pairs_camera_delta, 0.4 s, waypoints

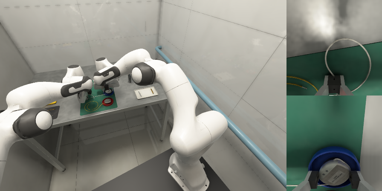R -295 -44 1076, 0 74 68, 98 -14 16, 49. L -454 18 1024, 0 74 67, -12 -67 73, 0. Camera 719, 0 -74 -67

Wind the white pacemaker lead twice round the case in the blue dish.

R: position x=+1 y=+0 z=+0 rotation rx=+0.0 ry=+0.2 rz=+0.1 grip=+15 | L: position x=+0 y=+0 z=+0
